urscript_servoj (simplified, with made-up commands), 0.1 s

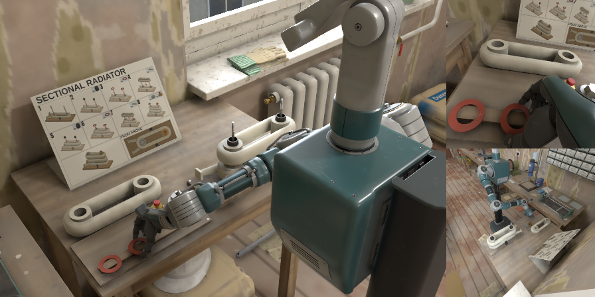R joints 52 11 -90 90 9 -67 117, 518 171 9, 12 44 -89, 97 -25 0, 37, tips 15 7 124, 15 74 125, 7 43 71, -10 40 63, -21 39 57. Torso joints 733. Base. Camera -291 550 941, 62 -52 -59, -65 -76 -1
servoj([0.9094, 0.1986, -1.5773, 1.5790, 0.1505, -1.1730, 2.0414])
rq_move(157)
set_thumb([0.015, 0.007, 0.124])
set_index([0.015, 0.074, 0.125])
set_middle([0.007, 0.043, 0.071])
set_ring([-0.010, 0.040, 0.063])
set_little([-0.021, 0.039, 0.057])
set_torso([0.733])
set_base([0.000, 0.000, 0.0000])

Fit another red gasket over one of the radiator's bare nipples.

servoj([0.9411, 0.2304, -1.5538, 1.6522, 0.1905, -1.2241, 2.0258])
rq_move(197)
set_thumb([0.015, 0.014, 0.124])
set_index([0.016, 0.068, 0.124])
set_middle([0.007, 0.043, 0.068])
set_ring([-0.010, 0.041, 0.061])
set_little([-0.020, 0.040, 0.055])
